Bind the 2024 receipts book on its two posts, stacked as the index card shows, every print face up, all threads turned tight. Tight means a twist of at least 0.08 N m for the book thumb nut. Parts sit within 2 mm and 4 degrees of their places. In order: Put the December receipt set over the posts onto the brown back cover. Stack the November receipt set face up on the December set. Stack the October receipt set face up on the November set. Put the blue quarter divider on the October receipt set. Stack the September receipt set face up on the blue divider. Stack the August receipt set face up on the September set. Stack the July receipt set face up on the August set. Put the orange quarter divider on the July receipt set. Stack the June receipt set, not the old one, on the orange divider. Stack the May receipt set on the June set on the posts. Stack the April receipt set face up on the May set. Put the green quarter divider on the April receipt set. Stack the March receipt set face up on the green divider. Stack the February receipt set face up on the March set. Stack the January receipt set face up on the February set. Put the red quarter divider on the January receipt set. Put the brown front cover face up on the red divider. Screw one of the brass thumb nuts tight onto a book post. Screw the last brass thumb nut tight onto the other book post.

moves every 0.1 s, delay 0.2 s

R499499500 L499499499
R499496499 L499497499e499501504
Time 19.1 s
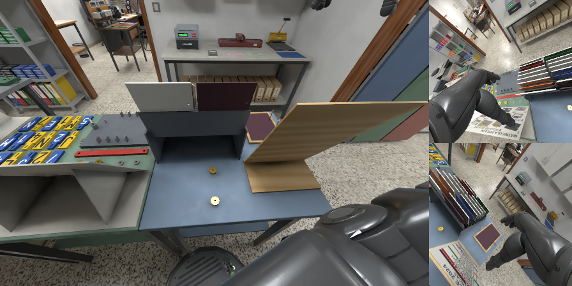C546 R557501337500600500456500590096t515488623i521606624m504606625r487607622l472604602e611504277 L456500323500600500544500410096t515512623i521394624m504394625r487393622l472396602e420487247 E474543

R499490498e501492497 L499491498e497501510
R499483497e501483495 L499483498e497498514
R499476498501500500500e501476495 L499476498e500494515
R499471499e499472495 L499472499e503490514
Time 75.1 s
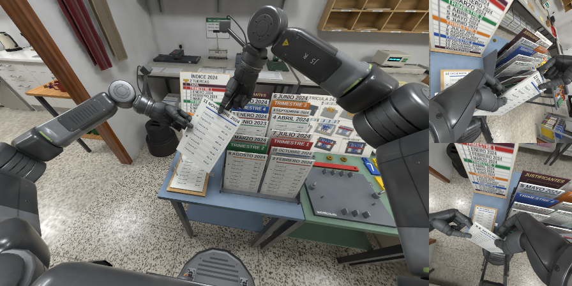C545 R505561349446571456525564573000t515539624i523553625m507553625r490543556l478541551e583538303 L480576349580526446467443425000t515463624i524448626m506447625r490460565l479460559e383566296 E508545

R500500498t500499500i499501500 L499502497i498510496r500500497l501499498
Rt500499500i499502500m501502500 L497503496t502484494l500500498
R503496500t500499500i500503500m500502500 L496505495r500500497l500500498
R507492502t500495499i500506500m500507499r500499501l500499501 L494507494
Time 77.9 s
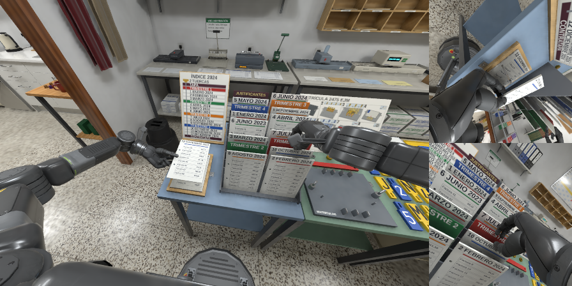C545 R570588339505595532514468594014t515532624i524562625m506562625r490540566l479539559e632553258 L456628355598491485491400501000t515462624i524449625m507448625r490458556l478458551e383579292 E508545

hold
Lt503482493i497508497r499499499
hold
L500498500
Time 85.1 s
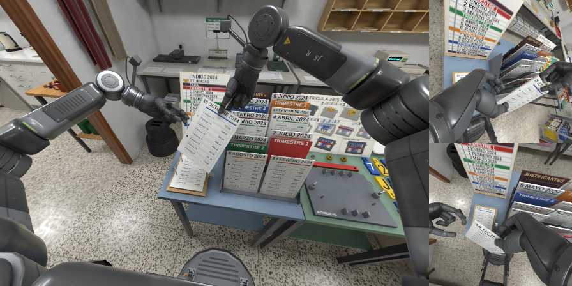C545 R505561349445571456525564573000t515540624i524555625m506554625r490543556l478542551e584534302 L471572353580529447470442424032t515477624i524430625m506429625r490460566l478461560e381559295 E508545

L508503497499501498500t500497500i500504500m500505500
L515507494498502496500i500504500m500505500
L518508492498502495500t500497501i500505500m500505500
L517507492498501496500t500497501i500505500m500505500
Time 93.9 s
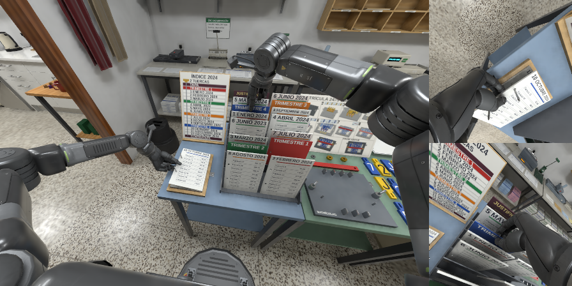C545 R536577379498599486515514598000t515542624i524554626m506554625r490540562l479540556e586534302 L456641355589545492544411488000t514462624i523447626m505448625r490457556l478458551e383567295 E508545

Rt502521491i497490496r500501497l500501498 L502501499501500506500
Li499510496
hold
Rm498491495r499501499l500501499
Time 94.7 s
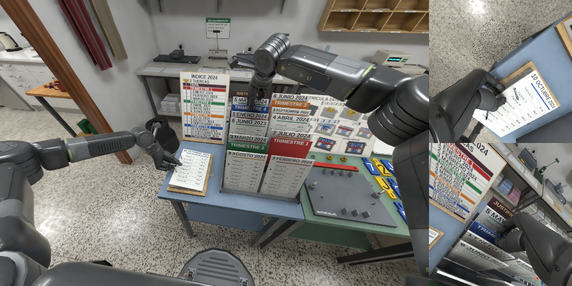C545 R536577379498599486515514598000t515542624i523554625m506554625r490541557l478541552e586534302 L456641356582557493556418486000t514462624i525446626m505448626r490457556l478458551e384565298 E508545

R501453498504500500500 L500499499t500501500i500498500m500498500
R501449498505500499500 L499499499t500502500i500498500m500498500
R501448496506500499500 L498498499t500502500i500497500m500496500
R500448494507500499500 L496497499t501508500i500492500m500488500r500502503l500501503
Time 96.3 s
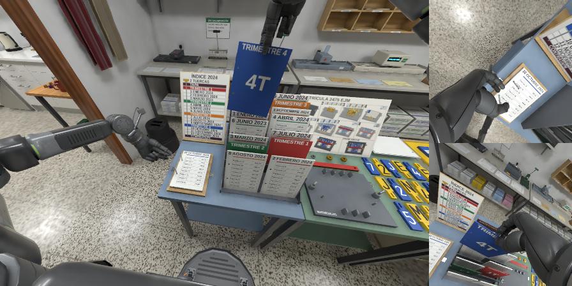C545 R533525368486599493523510597000t515542624i523554625m506554625r490542556l478542551e581511293 L447621356585551487545416469033t515477625i524429625m506429625r490460566l479460559e377558288 E508545

R474536481485506512500 L518464496510514491500
R475536481485506512500 L520465496509513491500
R475536481486506512500 L520465497509513491500
R475536481486505512500 L520465497510514491500
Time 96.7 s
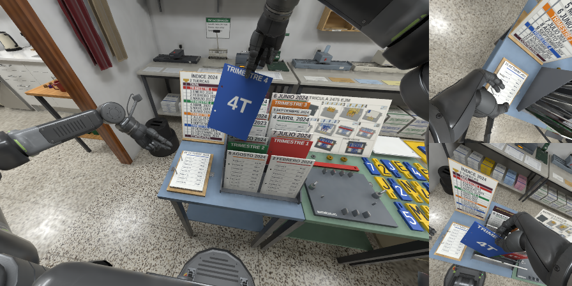C545 R522540360469592475527533590000t515542624i523554625m506554625r490542556l478542551e582518297 L452605355587542476526417450033t515477625i524429625m506429625r490460566l479461560e375557286 E508545

R475534481486505511500 L520465497510514491500
R478530483488505510500 L520466497510514491500e505495508
R483523487490504508500 L520466497510514491500
R490514491494502506500 L520466497510513491500
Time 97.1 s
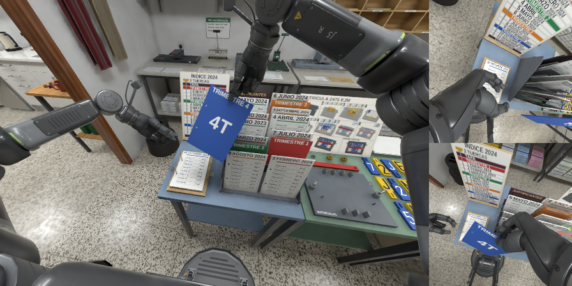C545 R511554352453579461526555579000t515542624i523554625m506554625r490542556l478542551e583528301 L460591354586536465506423436033t515477625i524429625m506429625r490460566l479461560e376556288 E508545

R496506495497501503500 L519467497509512491500
L517471497508511492500
L513477497506509494500
L509485497504506496500
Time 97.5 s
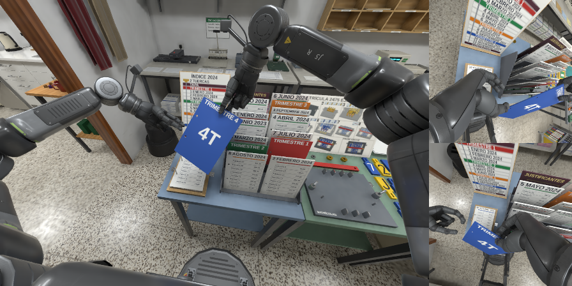C545 R505561349445571456524564572000t515542624i523554625m506554625r490542556l478542551e584534302 L467578353583531453484433427033t515477625i524429625m506429625r490460566l479461560e379555292 E508545

L505492498
hold
hold
hold
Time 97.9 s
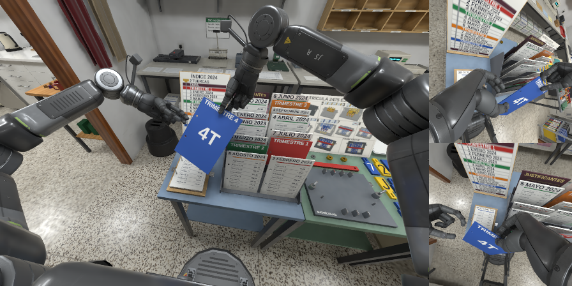C545 R505561349445571456525564572000t515542624i523554625m506554625r490542556l478542551e584533302 L471572352580529447473439425033t515477625i524429625m506429625r490460566l479461560e381555294 E508545

Rt501520491m500492496r500501500
hold
L501500498
hold
hold
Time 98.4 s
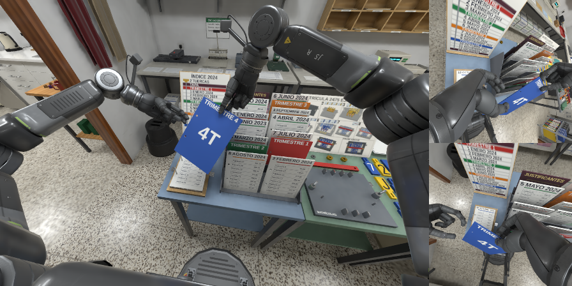C545 R505561349445571456525564572000t515542624i523554625m507554625r490543556l478542551e584533302 L471572352580529448473439425033t515477625i524429625m506429625r490460566l479461560e381555294 E508545

hold
L507501495499499500500t500494500i500504500m500505500
L514504492498499500500
L517505490498498500500t500494500i500504500m500505500
L515504490t500495500i500504500m500505500
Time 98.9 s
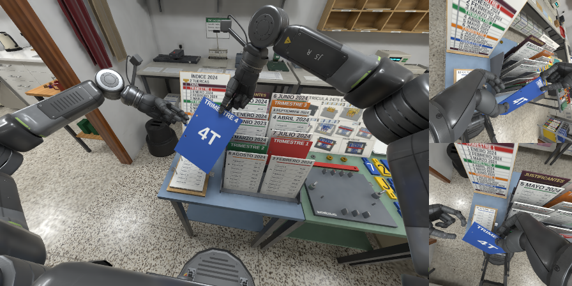C545 R505561349445571456525564572000t515542624i523554625m507554625r490543556l478542551e584533302 L472572351581528448473439426031t515476625i524430625m506430625r490460566l479461560e381555294 E508545

L513503491499499499500t500495500i500504500m500505500
L510502493t500496500i500504500m500505500
L507501495t500495500i500504500m500505500
L504500497t500495500i500504500m500505500
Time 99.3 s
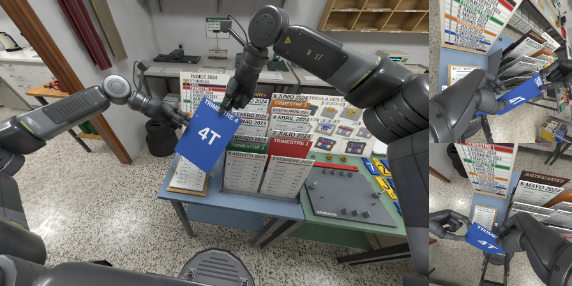C545 R505561349445571456525564572000t515542624i523554625m507554625r490543556l478542551e584533302 L477574348582527449474437427018t515469625i524435625m506437625r490460566l479461560e381556294 E508545

Lt500495500i500505500m500505500
Lt500495500i500505500m500505500
Lt499495500i500505500m500505500
Lt499495500i500505500m500505500
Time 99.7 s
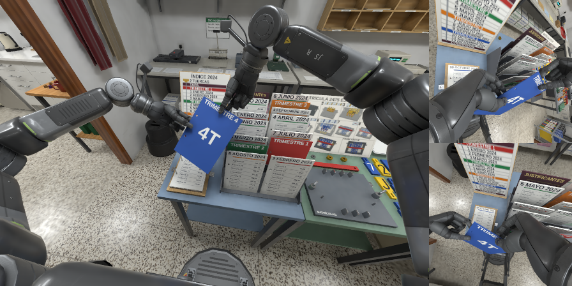C545 R505561349445571456525564572000t515542624i523554625m507554625r490543556l478542551e584533302 L479575347582526449474437427006t516463625i524440625m506444625r490460566l479461560e381557295 E508545

Lt500499499i500505500m500500499
R501500498t501510496i499495498m499496498 L501499498t500497499i500503500m500502499
R500500498t500499500i500499500m500499500 L500499498t501490497i499502499m499505498r500500499l500499499
R500501498i500501500m500501500 L499501497t501484494i498504497m499508496r500500497l501500497
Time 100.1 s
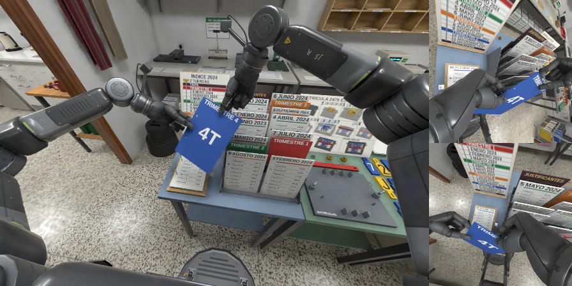C545 R505561349445571456525564572000t515542624i523554625m507554625r490543556l478542551e584533302 L479575347582526449474437427000t515461625i524446626m507447626r490460566l479461560e381557295 E508545

Rt500499500i500502500m500502500 L499502496t502480492i498506496m499510495l501500497
R502498499t500499500i500503500m500503500 L497504495i499507497r500500497l501499497
R505494501t500498500i500503500m500503500 L496506494t502483493r500500497l501500497
R511489505501500499500t500493500i500506500m500506500r500499502l501498502 L492510493499499501500l500500498
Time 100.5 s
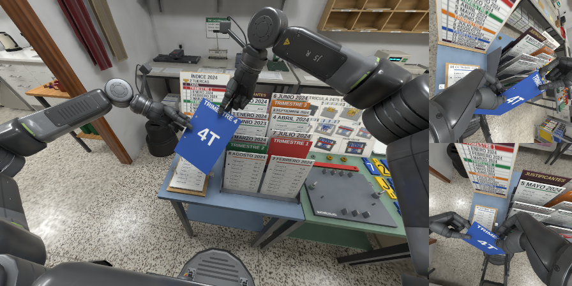C545 R505562349445571456525564572001t515540625i523555626m507555625r490543556l478542551e584534302 L479576347582526449474437427000t515459624i523446625m506447626r490460563l479461557e380557294 E508545

R517485509503499498500m500504500r500498506l500499503 L488517492497498501500r500500497l500500498
R525487511506498496500i500502500r500499505l501498506 L486522495493496501500
R533493511510497493500r500499503l500499504 L487526500488494500500i498508497r500499497l500499498
R538498511514497491500r500500502e520492488 L488526504485492501500e500503497
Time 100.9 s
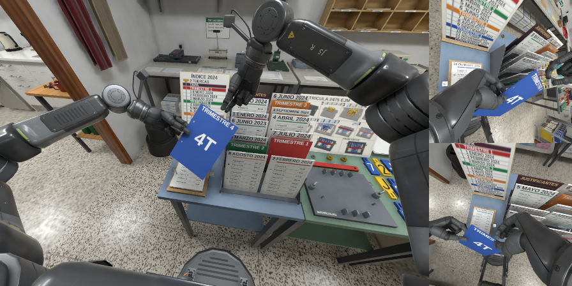C545 R508558351446572457525563574012t515534625i523561625m507561625r490542558l478541553e584532302 L475580344582526449476436427000t515458624i524446625m506447626r491460560l479461554e378558290 E508545

R541499511516496489500r500500502l500500502e522492487 L489527506483491501500e500503500
R541500511516496489500r500500502e522494487 L488526506483490501500r499499499l500499499
R540500511516496489500r500500502 L488528506482490501500
R539501511515496489500r500500502l500500501 L487527506483491502500
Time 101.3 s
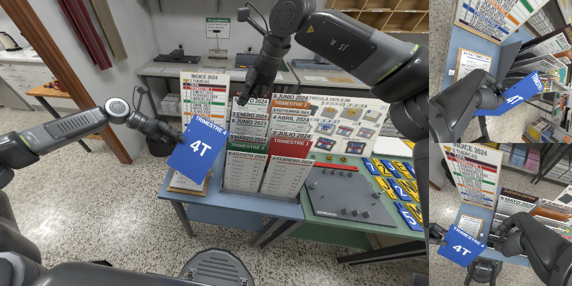C545 R523557357457585468528546584014t515533624i523561625m507561625r490541563l478540557e591529297 L470591346587517454483423439000t515459624i524446625m506447626r491459558l479460552e377560289 E508545

R540501511515496489500 L488527506483491502500r500499499l500499499
R540501511516496489500r500499501 L488526506483491501500
R540501511516496489500r500499501l501499501 L489526506483490501500
R541501511516496489500 L489527505482490501500
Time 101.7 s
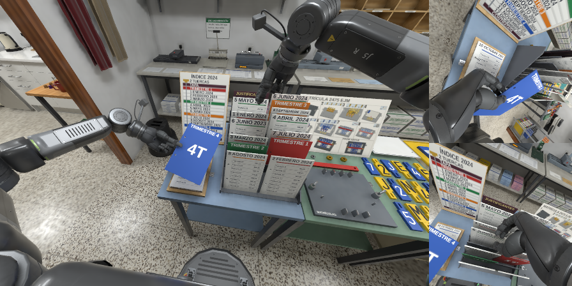C545 R539559363473595485528522593014t515533624i523561625m507561625r490541565l478540559e600529292 L465603349592508463492409459000t515459624i524446625m506447626r490458557l478459551e378563289 E508545

R540501510516496489500 L489526505483491502500
R540502510516496489500 L488527506483491502500
R540502511516496489500 L489528506484491501500
R539506511515496490500 L491529504487492501500
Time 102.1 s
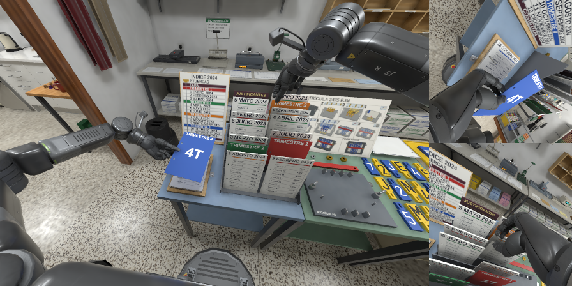C545 R556559368488599506524497597014t515533624i523561625m507561625r490540566l479539560e610531285 L460614353597502474497402481000t515459624i524446625m506447626r490458556l478458551e379566291 E508545

R536512509514497491500 L496528502493496501500
R528519506511498493500 L498521500497498500500e506506506
R515523503506499496500 Le503502504
R505519501 L500501499
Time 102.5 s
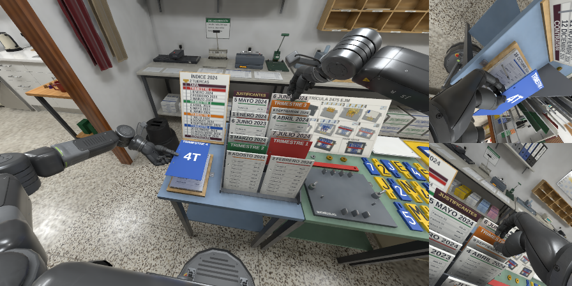C545 R572562374502596527517473595014t515533624i523561625m507561625r490540566l479539560e618536278 L456625355599500484500400499000t515459624i524446625m506447626r490458556l478458551e382570293 E508545

R501510499 Lt501483494
hold
hold
hold
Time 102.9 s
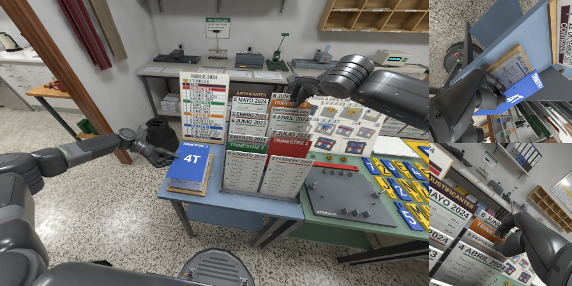C545 R576569375505595532515468594014t515533624i523561625m507561625r490540566l479539560e620540276 L456628355599499485499400500000t515459624i524446625m506447626r490458556l478458551e382571294 E508545

hold
hold
L500498499
L500498500
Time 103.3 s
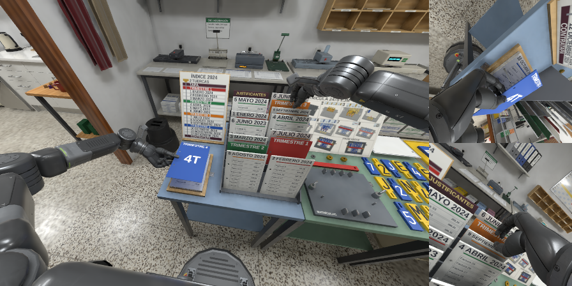C545 R576569375505595532515468594014t515533624i523561625m507561625r490540566l479539560e621540276 L456628355599499485499400500000t515459625i524446625m506447626r490458556l478458551e382571294 E508545

hold
hold
hold
R500505498501499500500 L500500498501501500500
R499510497 L499502498503501500500
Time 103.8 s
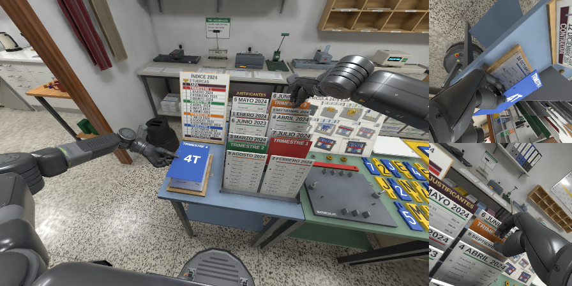C545 R576569375505595532515468594014t515533624i523561625m507561625r490540566l479539560e621540276 L456628355599499485499400500000t515459625i524446625m506447626r490458556l478458551e383571294 E508545

R500512497501500499500 L499504498504501500500
R500509497 L500504498504501500500
R500507497 L500505498
R500507497 L500505499
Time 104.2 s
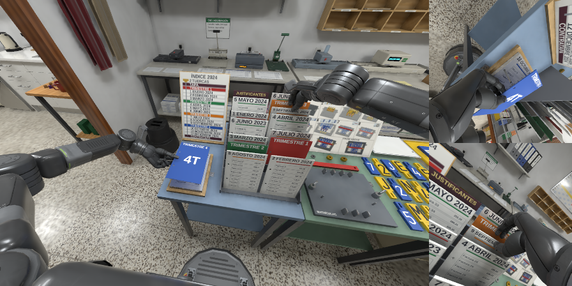C545 R575573375506594533514467593014t515533624i523561625m507561625r490540566l479539560e621542275 L455629355599500483499400496000t515459625i524446625m506447626r490458556l478458551e382571294 E508545

R500507497 L500505499
R501506497 L501505499
R501503498
hold
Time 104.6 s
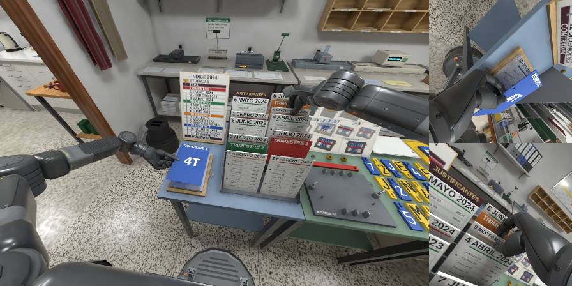C545 R575576374506594533514467593014t515533624i523561625m507561625r490540566l479539560e621543275 L455632355599500483499400495000t515459625i524447625m506447626r490458556l478458551e383572294 E508545

hold
hold
R501499498493500501500t500505500i500495500m500496501 L500502499501500504500
R501499497485500503500e491486509 L500506499501500508500
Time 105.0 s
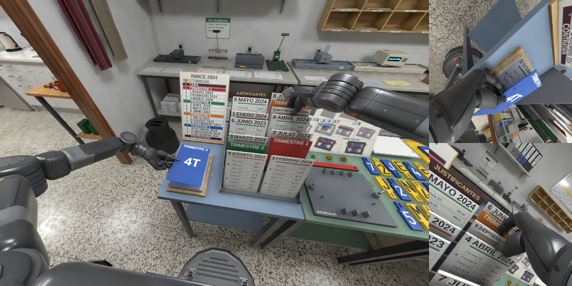C545 R575577374506594533514467593014t515533624i523561625m507561625r490540566l479539560e622544275 L455632355599500483499400495000t515459625i524447625m506447626r490458556l478458551e383573294 E508545

R500498497481500503500t500505500i500494500m500495500 L501509499502500513500
R500498497480500503500t500505500i500494500m500494500 L501510499502500516500
R500498498483500503500t500505500i500494500m500494500 L501507499503500517500
R501498500485500503500t501501499i500498499m500499499 L501503499503500517500t500483493
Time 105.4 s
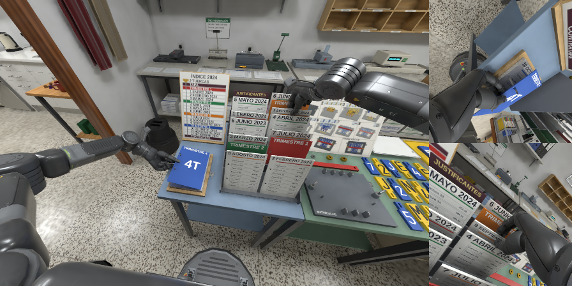C545 R575577373503599514515486598004t515538625i524556626m507556626r490540566l479539560e619540278 L455636355598513483512401493000t515459625i524447625m506447626r490458556l478458551e383571295 E508545

R501499501486500502500t501510496i499495497m499497497r500500499l500501499 L501501499503500517500
R501498501487500502500t502518493i498492496m499494496r500500497l500500497 L502500499503500518500
R501497500492500501500t503522491i497490496m499491496 L502501499503500517500e506484510
Rm499491495r500500497l501500497 L502501499502500516500
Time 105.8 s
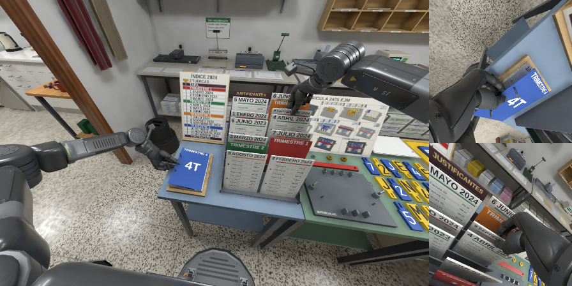C545 R575577372499600492515508599000t515539624i524553625m506554625r490540565l479539559e613537283 L455639355592537484535407489000t515459625i524446625m506447626r490458556l478458551e383566296 E508545

R501499498499500500500i497489495r500500497 L501501498502500513500
Rr500500497l501501498 L501501498502500510500
R500499499r500500497l500500498
L500501498500500502500
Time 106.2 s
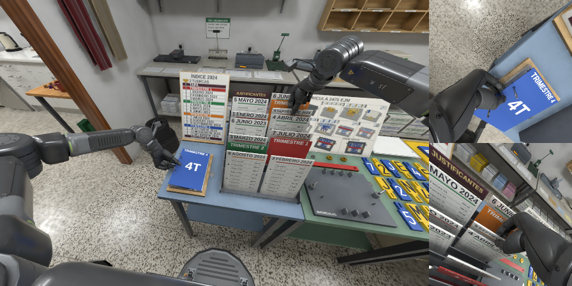C545 R575577372498599486515514598000t515540624i523553625m506554625r490540561l479539555e611536286 L455640355582555486553416486000t515459624i524446625m506447626r490458556l478458551e385561300 E508545

Ri498489496m500491496r500501497l500500498
hold
hold
R500484499502500500500r499501499l500501499 L500500499t500491497i499505498m500505497
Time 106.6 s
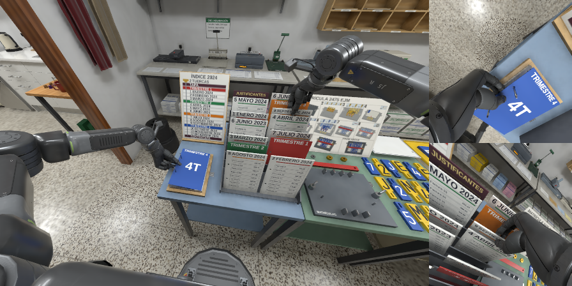C545 R575577372498599486515514598000t514540624i523553625m506554625r491540558l479540553e611536286 L456640355581557486556418486000t515459624i524446625m506447626r490458556l478458551e386560300 E508545

R500468499503500500500 Lt500501500i500501500m500500499
R500453498504500499500 L499499499i500499500m500499500
R500448497504500499500t502521491r500501499l500501499 L498499499t500501500i500498500m500498500
R499444497506500499500 L497498499t500501500i500498500m500498500
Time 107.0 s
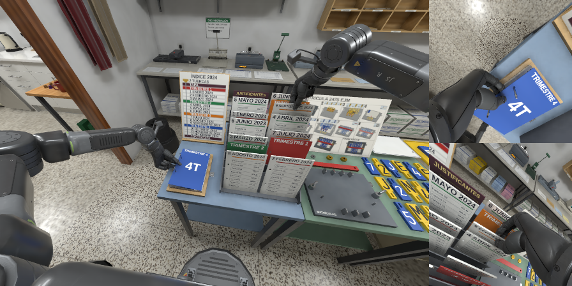C545 R575569372498599489515511598000t515540624i523553626m506554625r490541557l479541552e610534285 L455640355581558486556418486000t515461625i524445626m507447626r490458556l478458551e386560300 E508545

R499444495507500499500 L496498499t500502500i500497500m500497500
R499447492508500499500 L495497500t500508499i500492499m500491499r500500503l501502502
R500448491508500499500 L493496500t500513499i500487499m500487499r500501504l500501503
R500448491509500499500 L491494500t500513500i499487500m500487500r500503504l501502506
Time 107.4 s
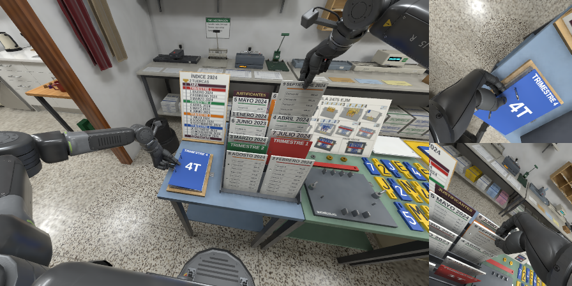C545 R575548372500600497515503599000t514540624i523553626m506554625r490542556l478541551e609526284 L454640355581557486556418486005t515463625i524442626m506443626r490458556l478458551e386560300 E508545

R500449491508500499500 L488492501m500492500r500501505l500501504
R502457488503502502500 L484486502501501500500i500497500r500501505
R502470485496504506500 L482478503502503498500i500501500r500500504l500500502
R494488484490505509500 L488467502505506495500i500501500
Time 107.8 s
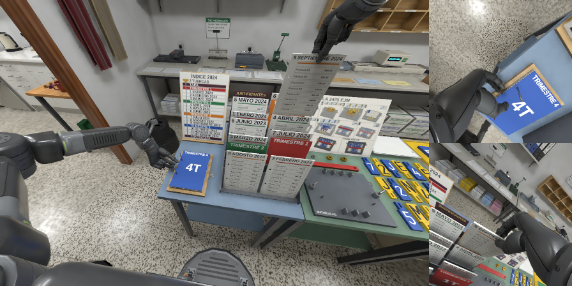C545 R575527369501600508515492598000t514540624i523553626m506554625r490542556l478541551e608518280 L450638356581557486556418486032t515476625i524428625m507429625r490460562l478460556e384559298 E508545

R483504484487505511500 L497459500508510493500r500500502l500500502
R469518486486505511500 L503455499510512491500r500500501
R458524489488505510500e489502511 L506456499511513490500e491491488
R452527490489505509500 L509460498510513490500
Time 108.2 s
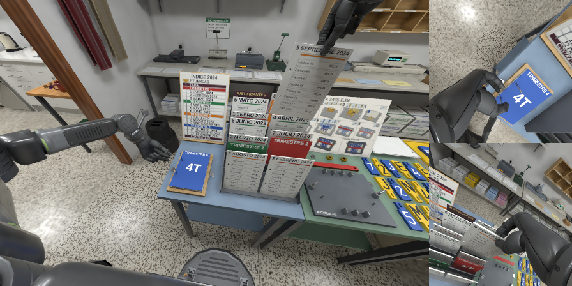C545 R570524362488599495522508597000t514540624i523553626m506554625r490542556l478541551e605515281 L446624357583553482548416473033t515477625i524429625m507429625r490460566l478460559e379557293 E508545

R451527490489504509500 L513463498511513490500l501501501
R452528489488504509500 L517466497511513490500
R452528489488504510500 L520467497511513490500
R453529489488505510500 L520467497510513490500
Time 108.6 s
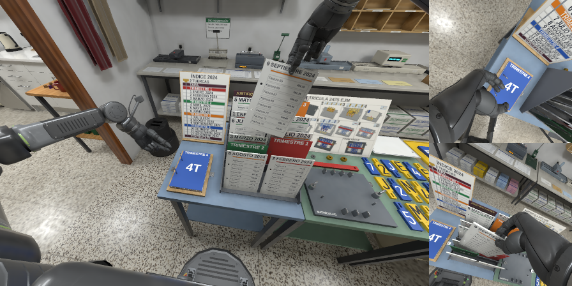C545 R550535358475595480526526593000t514540624i523553626m506554625r490542556l478541551e600517286 L450608356586544474529416454033t515477625i524429625m507429625r490460566l479461560e377554289 E508545

R453528489489505510500 L520467497510513490500
R453527489489504509500 L520467497511513490500
R452528489489504509500 L521467497511513490500
R454527490489504509500 L520467496510512491500
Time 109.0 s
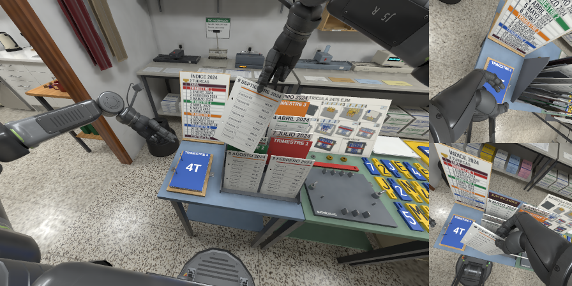C545 R530547354461586468527544585000t514540624i523553626m506554625r490542556l478541551e595521292 L458595355586537464508422438033t515477625i524429625m507429625r490460566l479461560e376554289 E508545

R457526490490504509500 L520467497510512491500e504496506
R465521491491503508500 L520468497510512490500
R474516493493503506500 L519470497510512491500
R487508496 L515476497508509493500
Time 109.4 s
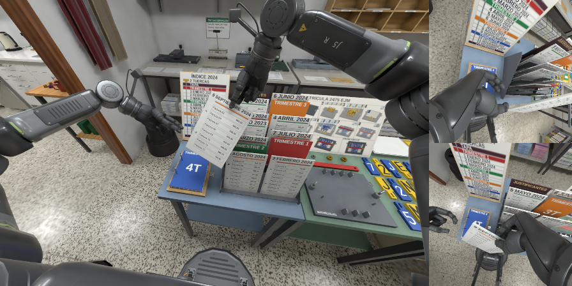C545 R511558350449575458525560576000t514540624i523553626m506554625r490542556l478541551e588528299 L466582354583532455486432428033t515477625i524429625m507429625r490460566l479461560e378553291 E508545

R495502497 L512480497506507494500
L507489498503504497500
R501498498
hold
